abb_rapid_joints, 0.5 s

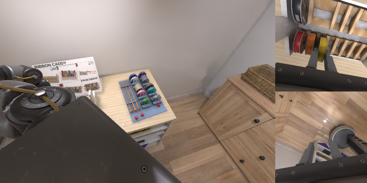R joints 130 56 -129 116 -77 17 44, 446 -414 314, 0 0 -100, -98 -18 0, 40. L joints 75 121 -115 105 -56 2 -53, 49 659 103, -5 -9 -99, 83 -56 0, 18. Torso joints 835. Base. Head 40 50. Camera 109 50 707, 49 41 -77, 64 -77 0
T_ROB_R: MoveAbsJ [130.4,55.7,-128.9,116.3,-77.0,17.3,44.4], vmax, fine, tool0;
T_ROB_R: g_MoveTo 40.1;
T_ROB_L: MoveAbsJ [75.0,121.1,-114.8,105.2,-56.2,2.0,-52.5], vmax, fine, tool0;
T_ROB_L: g_MoveTo 17.6;
Set_torso [835.5];
Set_base [0.0,0.0,0.0];
Set_head [39.9,50.0];

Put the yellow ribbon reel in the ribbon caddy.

T_ROB_R: MoveAbsJ [130.3,55.8,-128.9,116.3,-77.0,17.2,44.4], vmax, fine, tool0;
T_ROB_L: MoveAbsJ [78.0,119.4,-120.3,103.4,-53.8,0.4,-52.9], vmax, fine, tool0;
T_ROB_L: g_MoveTo 9.6;
Set_head [39.8,50.0];
